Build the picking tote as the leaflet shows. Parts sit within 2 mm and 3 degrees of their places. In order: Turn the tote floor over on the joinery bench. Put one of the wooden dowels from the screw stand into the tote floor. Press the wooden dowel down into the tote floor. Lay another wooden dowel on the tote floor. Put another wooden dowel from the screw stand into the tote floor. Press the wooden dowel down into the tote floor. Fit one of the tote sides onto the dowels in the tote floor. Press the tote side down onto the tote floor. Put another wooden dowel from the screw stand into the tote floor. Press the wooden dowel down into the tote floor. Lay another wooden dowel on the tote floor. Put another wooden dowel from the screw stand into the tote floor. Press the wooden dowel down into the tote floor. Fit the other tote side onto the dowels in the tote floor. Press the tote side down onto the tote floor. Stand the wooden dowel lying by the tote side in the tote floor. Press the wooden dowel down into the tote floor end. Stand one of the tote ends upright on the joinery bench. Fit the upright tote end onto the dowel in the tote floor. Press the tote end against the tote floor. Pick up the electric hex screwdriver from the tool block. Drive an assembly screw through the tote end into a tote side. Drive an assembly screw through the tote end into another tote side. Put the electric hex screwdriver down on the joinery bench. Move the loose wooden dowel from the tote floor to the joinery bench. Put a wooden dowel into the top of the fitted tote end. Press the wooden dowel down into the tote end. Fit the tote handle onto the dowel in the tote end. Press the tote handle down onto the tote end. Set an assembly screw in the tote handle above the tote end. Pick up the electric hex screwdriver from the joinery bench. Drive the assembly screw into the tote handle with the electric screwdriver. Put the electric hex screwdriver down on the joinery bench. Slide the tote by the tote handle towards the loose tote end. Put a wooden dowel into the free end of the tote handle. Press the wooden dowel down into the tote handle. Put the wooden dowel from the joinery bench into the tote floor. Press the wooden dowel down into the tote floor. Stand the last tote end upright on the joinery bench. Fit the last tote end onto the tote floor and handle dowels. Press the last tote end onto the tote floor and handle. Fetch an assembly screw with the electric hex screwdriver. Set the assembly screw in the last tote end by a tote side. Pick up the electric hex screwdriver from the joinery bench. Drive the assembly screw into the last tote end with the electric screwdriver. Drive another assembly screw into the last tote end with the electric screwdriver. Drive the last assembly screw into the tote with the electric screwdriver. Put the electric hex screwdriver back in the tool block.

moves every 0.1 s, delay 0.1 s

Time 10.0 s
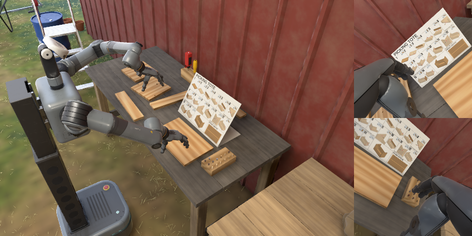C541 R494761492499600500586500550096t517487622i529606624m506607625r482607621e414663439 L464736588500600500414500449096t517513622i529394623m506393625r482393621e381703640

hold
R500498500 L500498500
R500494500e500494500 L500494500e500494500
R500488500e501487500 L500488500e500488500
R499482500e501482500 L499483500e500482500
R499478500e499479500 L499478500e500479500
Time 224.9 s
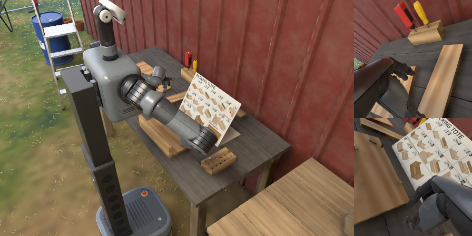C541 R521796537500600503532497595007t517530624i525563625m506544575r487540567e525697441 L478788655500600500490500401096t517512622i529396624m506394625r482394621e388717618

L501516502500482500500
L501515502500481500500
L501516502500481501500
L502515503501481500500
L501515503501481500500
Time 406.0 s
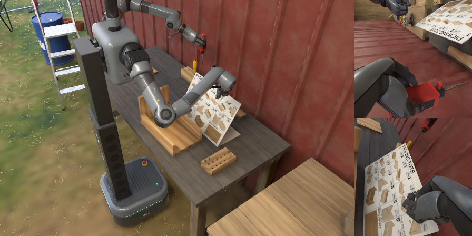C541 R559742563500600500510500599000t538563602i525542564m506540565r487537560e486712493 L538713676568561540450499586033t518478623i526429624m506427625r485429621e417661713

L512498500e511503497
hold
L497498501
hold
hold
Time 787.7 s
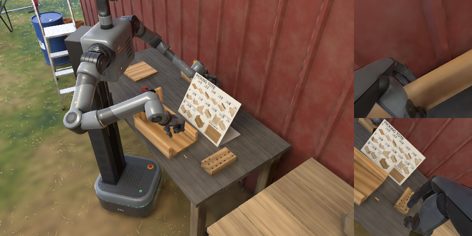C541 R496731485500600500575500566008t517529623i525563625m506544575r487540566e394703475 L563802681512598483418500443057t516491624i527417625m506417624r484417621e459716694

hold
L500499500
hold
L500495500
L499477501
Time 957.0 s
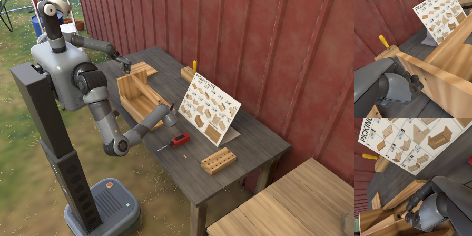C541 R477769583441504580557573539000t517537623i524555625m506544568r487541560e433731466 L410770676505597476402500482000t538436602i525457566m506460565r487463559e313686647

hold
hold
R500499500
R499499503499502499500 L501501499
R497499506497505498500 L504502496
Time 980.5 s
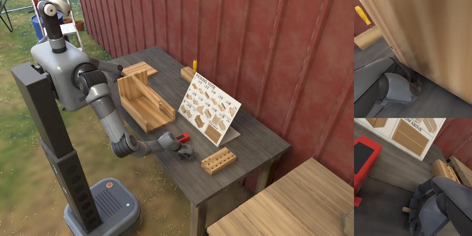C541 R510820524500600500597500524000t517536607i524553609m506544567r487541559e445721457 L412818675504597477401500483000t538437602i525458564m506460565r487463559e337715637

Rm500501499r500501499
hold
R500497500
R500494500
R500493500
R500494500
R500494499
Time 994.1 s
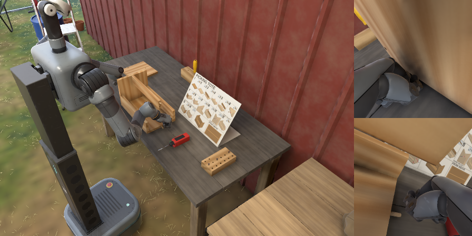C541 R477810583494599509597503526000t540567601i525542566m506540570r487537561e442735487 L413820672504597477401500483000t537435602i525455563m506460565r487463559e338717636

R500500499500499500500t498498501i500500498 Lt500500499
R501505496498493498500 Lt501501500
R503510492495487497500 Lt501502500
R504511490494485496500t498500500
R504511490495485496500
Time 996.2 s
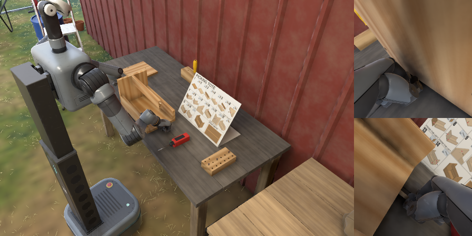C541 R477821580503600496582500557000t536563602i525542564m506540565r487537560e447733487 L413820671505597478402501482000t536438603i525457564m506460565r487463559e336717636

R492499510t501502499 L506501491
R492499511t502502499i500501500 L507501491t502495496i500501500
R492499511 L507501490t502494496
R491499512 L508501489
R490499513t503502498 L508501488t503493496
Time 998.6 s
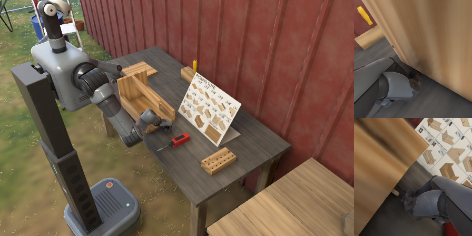C541 R479817576503600496582500558000t543567600i525545564m506540565r487537560e448732483 L410817677505597477402501482000t542429596i525457564m506460565r487463559e335716636

Rt497498501i500498501
Rt497499501i500499500 Lt499504503
R500500500
Rt498501500i500499500 Lt499502501
R498503503 L503503496t499500500
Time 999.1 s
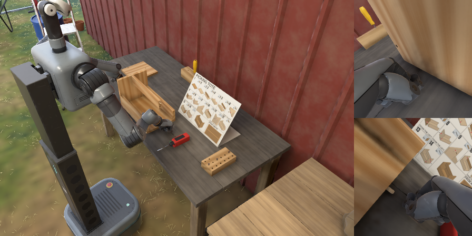C541 R480817575503600495582500558000t538563602i525543564m506540565r487537560e448731481 L409817678505597477402501483000t540436601i525458564m506460565r487463559e335715637

R494509509e499504511 L507508488499501501500t499500500
R492510512 L509509485t498499500
R493507511 L509506488
R494503509 L507503490e502499501
R494500507 L505501491
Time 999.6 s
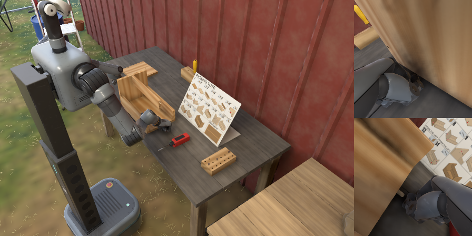C541 R477820580503600495582500558000t538563602i525542564m506540565r487537560e447733486 L412820673504597476401500483000t538436602i525458564m506460565r487463559e337717635

R495500507 L505500492
R494500508 L506500490
R492499510t500502499 L508500487t500498500
R490499512 L510501484
R488499515t501503498 L512501482t502496499
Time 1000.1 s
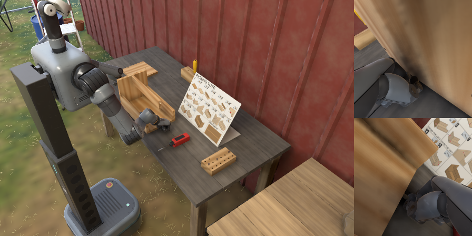C541 R476821582503600495582500557000t536563603i525543564m506540565r487537560e446734489 L413820671504597477402500482000t535438602i525458564m506460565r487463559e336716636

R486499518t502503498 L514502479t502496498
R486499519t502503498 L514504478
R501500500500500500500 L500501501500500500500t505495497
Rt505504498i500500501 Lt507495497
Rt503504497 L501501500t506494496
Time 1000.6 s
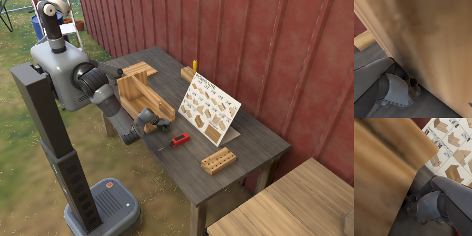C541 R475821582503600496583500556000t535562603i525543564m506540565r487537560e445735489 L414819670505597477402501480000t533440605i525457564m506460565r487463559e335716636

Rt502504497 Lt504493496
Rt502504497i500499500 Lt504492495
Rt502505497 Lt503492494
R501498498500498501500 L500499500499502500500t502492494
R503495493500497501500 L497498504498504500500
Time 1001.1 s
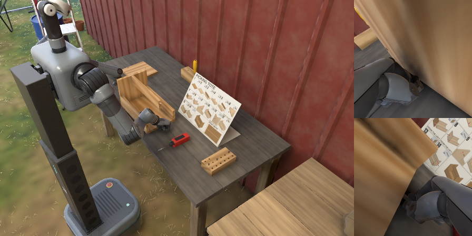C541 R476821582504600495583500556000t537563602i525543564m506540565r487537560e445735489 L413819672505597478402500480000t538437604i525457564m506460565r487463559e335716636

R507491488500497500500 L494494509t501493494
R509490485500499500500t499502498 L490491513t500497497
R507493490t499500500 L492493510t499501500
Rt498500500 L497497504t498502501
Ri500499500
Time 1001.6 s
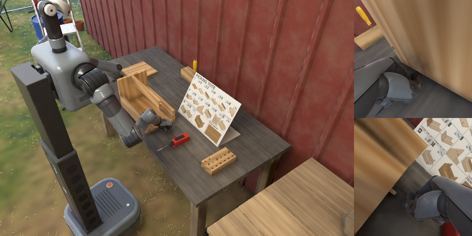C541 R479817577503600495581500558000t539564602i525543564m506540565r487537560e447732483 L410816676504597476401500484000t540434601i525457564m506460565r487463559e335715637

hold
R500501500t499501499 L500501499t498500500
R497505504 L502505495499500500500
R493510509 L505510490499499500500
R493509510 L507509490
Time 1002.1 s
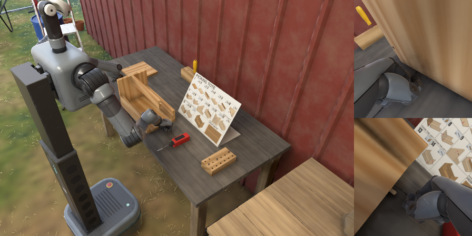C541 R479818577503600495581500558000t538563602i525543564m506540565r487537560e447732484 L410817675504597476401500484000t538436602i525458564m506460565r487463559e336716637

R494505509 L506506491
R495502508e500501507 L505502491
R494500508e500501507 L505500491
R494500508501500500500e499502506 L506500491
R492500510t500502499 L508500489t499498499
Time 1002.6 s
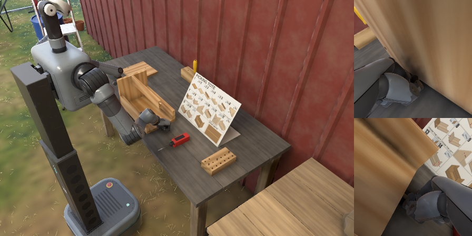C541 R476821582503600495582500558000t537563602i525543564m506540565r487537560e446734488 L413820671504597476402500483000t537437602i525458564m506460565r487463559e336717635

R492500510 L508501488499501500500
R491500511t501503499 L509502488
R487500517t502503499 L512503483t502496498e504498501
R483500523 L516503477t502495498e504498501
R483500523t503503498 L517503477t505495497e504501500
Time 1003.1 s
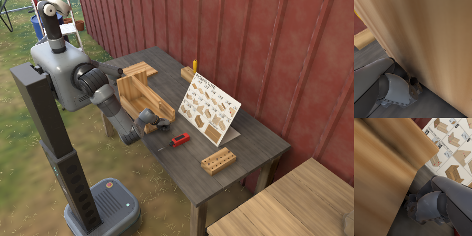C541 R475821582504600495582499557000t534563603i525543564m506540565r487537560e445734490 L413819670504597476402500481000t533440604i525458564m506460565r487463559e336716636

R502501499500500500500t506504498i500500501 L500502502499500500500t508494497e501501499
Rt507504497i500500501 Lt509493496e502502499
Rt505505497 L501502501501501501500t506492495
Ri500499500 Lt503491494
R498500503499499500500t502504498i500499500 Lt502490494
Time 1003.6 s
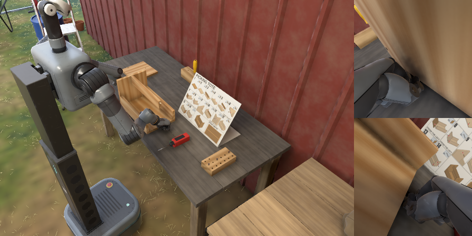C541 R476821582504600496583499556000t537564602i525544564m506540565r487537560e445734489 L413819671504597476402500480000t538438604i525457564m506460565r487463559e335716636

R499499501 L503499498500501500500t501491493
R500497497499498501500t502504497 L502498503500503500500
R503494492500497502500 L499495508500503500500t500492493
R508490487500498501500t501505497 L493491512500502500500t499493494
R509491486t499502499i500499500 L491491513t499499499
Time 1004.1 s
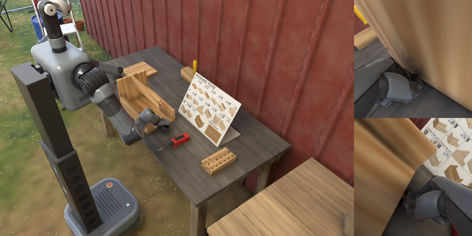C541 R476819581503600495581500558000t539565601i525544564m506540565r487537560e446733487 L412819672503597476401499483000t540433601i525457564m506460565r487463559e336716636

R504495492t499499500 L494495507t499501500
L498499502t499502501
R500500500t498500500i500499500 Lt498501501
Ri500499500
hold
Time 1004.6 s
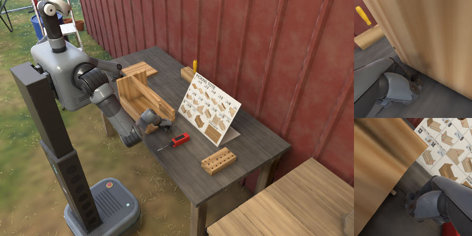C541 R479817577503600495581500558000t539564602i525543564m506540565r487537560e447732483 L410816676503597476401499484000t539436602i525457564m506460565r487463559e335715637

R500499500 L499499500t498499499
R498495499502505503500 L489489503
R495490499505511507500 L475476506
R492487498506514509500 L466469507
R491485498507515509500 L465468506
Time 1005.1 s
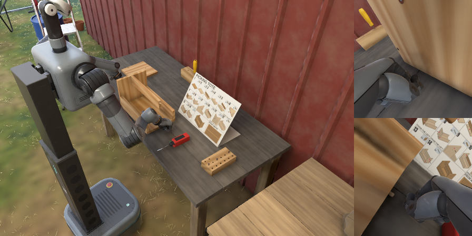C541 R478815577497600499586503552000t538564602i525543564m506540565r487537560e446732481 L405811677503597477401499484000t538436602i525458564m506460565r487463559e328711639

R493486497507515509500e492501492 L466468506e465473505
R494488497506515509500e493501492 L468470506e469473504
R494488498506515509500 L479480505
R492487498506515509500 L492492502
R492487498507515509500
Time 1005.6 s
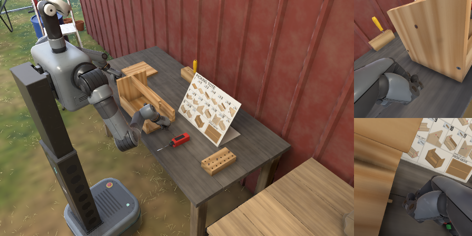C541 R473807576482597514595514527000t538564602i525543564m506540565r487537560e441733477 L388796680503597477401499484000t538436602i525458564m506460565r487463559e309698641

R493487498507515509500
R492487497506515510500
R492487497506515509500
R492488498506515509500
R492488498507515509500e487501495
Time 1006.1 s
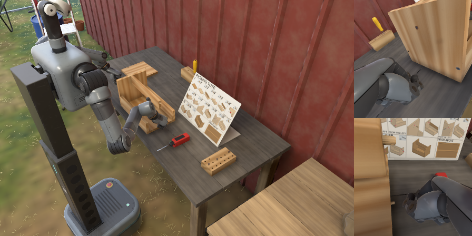C541 R468800575472590533596530501000t538564602i525543564m506540565r487537560e433735473 L388795680503597476401499484000t538436602i525458564m506460565r487463559e309698641

R492487498507515509500
R491487497506514509500
R491487498506514509500
R491488498507515509500
R491488498507515509500
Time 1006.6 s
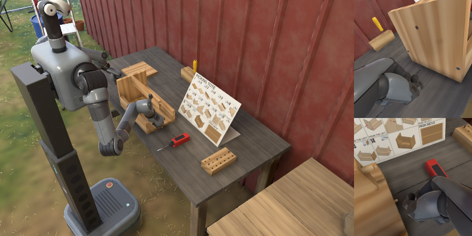C541 R464792575469580552586547480000t538564602i525543564m506540565r487537560e424736471 L388795680503597476401499484000t538436602i525458564m506460565r487463559e309698641

R491488497506515509500
R491488498506515509500
R491488498507515509500
R491488498507515510500
R491487498506515510500e480499500
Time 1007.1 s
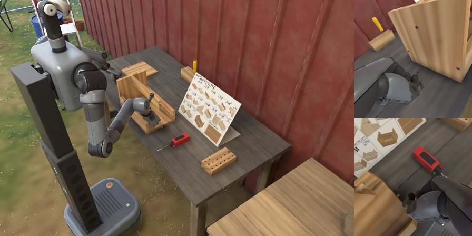C541 R459785574474567570568564464000t538564602i525543564m506540565r487537560e412736470 L388795680503597476401499484000t538436602i525458564m506460565r487463559e309698641

R490487498506514509500e480499500
R491488498506514508500e478498501
R494492499505510506500
hold
hold
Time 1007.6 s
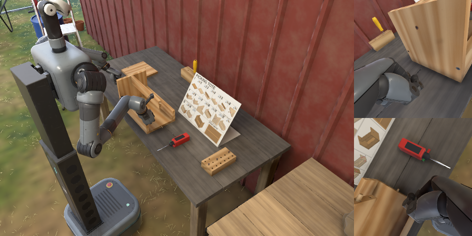C541 R455778574483555582546578457000t538564602i525543564m506540565r487537560e401736470 L388795680503597476401499484000t538436602i525458564m506460565r487463559e309698641

hold
hold
hold
B500500502
B500500507
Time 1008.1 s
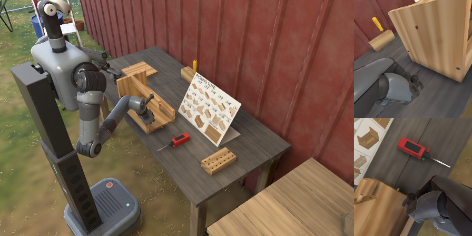C541 R455778574483554582546578458000t538564602i525543564m506540565r487537560e401736470 L388795680503597476401499484000t538436602i525458564m506460565r487463559e309698641

B500500514
B500500521
L499500500 B500500527
L498500500 B500500532
R499500501 B500500537
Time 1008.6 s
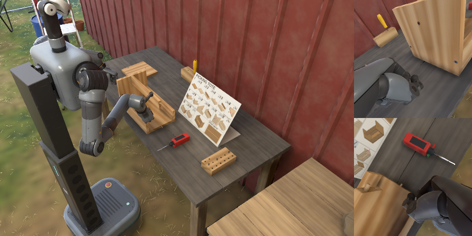C541 R452778579479554581548578460000t538564602i525543564m506540565r487537560e404736472 L379795681504597477402499479000t538436602i525458564m506460565r487463559e303698638

B500500543
B500500548
L499500500 B500500553
B500500557
B500500561
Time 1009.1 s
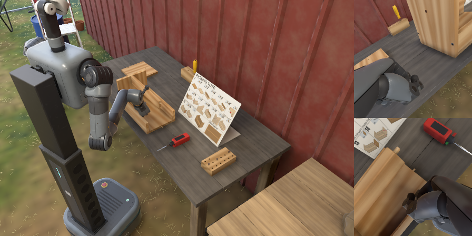C541 R442778594465555576554578469000t538564602i525543564m506540565r487537560e412736481 L352795682508597478407499463000t538436602i525458564m506460565r487463559e285698626

B500500566
Lt499500500 B500500570
B500500574
B500500576
Lt499499499 B500500579
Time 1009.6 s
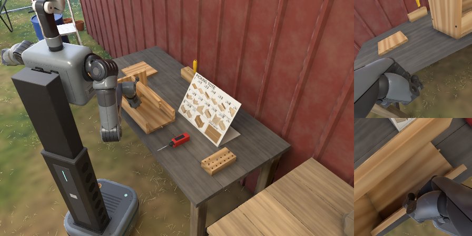C541 R422778612447555565560578484000t538564602i525543564m506540565r487537560e422736495 L313795675514597480420499440000t538437602i525458564m506460565r487463559e262698604

B500500581
B500500583
L499500499 B500500584
B500500585
R499499500 L500500500500499500500 B500500586
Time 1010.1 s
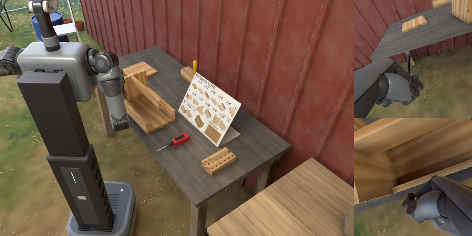C541 R390778627428555544562578505000t538564602i525543564m506540565r487537560e430736519 L266796650519597486444499417000t538437602i525458564m506460565r487463559e241698562

B500500585
R500500500 L500499500500500500500 B500500586
B500500585
B500500584
B500500581
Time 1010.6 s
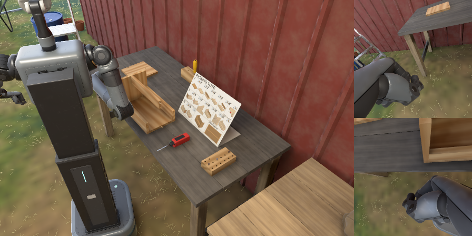C541 R360778631419555521558578523000t538564602i525543564m506540565r487537560e429736537 L235795617523597492471499404000t538437602i525458564m506460565r487463559e236698530

B500500579
L501500500 B500500577
B500500574
B500500570
R501500500 B500500566
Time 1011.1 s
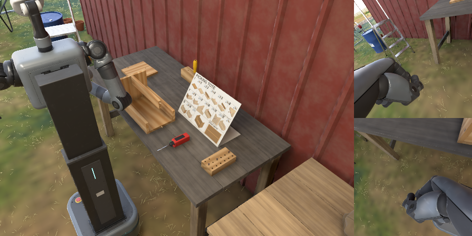C541 R329778626416555496549578539000t538564602i525543564m506540565r487537560e423736556 L214795576524597500501499400000t538437602i525458564m506460565r487463559e241698493

B500500562
B500500557
L500500501 B500500553
B500500548
B500500542
